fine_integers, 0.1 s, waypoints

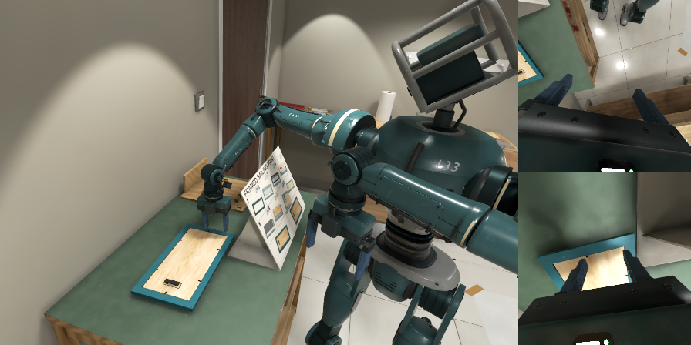R 283 -537 56, -2 7 -100, -52 85 7, 65. L 351 -31 310, 0 0 -100, 0 100 0, 110. Base. Camera 818 204 744, -63 -63 -45, -73 68 6
28286,-53671,5627,8427,-30200,-1115,6450,35093,-3052,30972,-5,31414,-3,11000,0,0,0

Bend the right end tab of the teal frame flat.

28377,-53631,5127,8427,-30200,-1114,6450,35106,-3052,30922,-4,31414,-2,11000,35,28,-1
